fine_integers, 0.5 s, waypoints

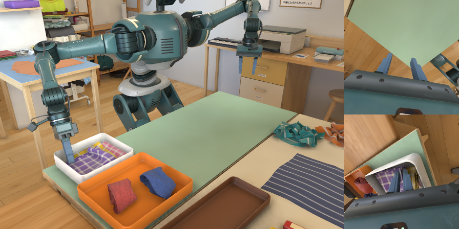R 235 -632 33, 41 -10 -91, -88 24 -42, 9. L 377 215 169, -1 0 -100, -87 -49 1, 49. Base. Camera 1028 -982 565, -62 66 -42, 73 69 -1
23500,-63216,3255,-17262,22448,-4843,899,37662,21468,16929,27049,-15802,-116,4944,0,0,0

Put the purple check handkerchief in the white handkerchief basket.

23154,-63096,3576,-17163,22559,-4877,2211,37686,21440,16911,27049,-15802,-116,4944,-20,-3,0
